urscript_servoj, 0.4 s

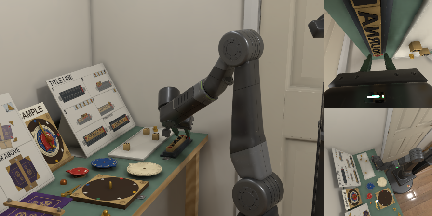R joints 25 17 108 -54 52 105, 369 -344 40, -6 -68 -73, 100 -10 1, 36. Torso joints 204. Base. Camera -9 1354 584, 25 -94 -25, -97 -26 0
servoj([0.4348, 0.2957, 1.8926, -0.9478, 0.9127, 1.8282])
rq_move(172)
set_torso([0.204])
set_base([0.000, 0.000, 0.0000])

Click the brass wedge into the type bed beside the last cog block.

servoj([0.4297, 0.2804, 1.8111, -0.8641, 0.9941, 1.7409])
rq_move(191)
set_base([0.000, 0.000, 0.0001])
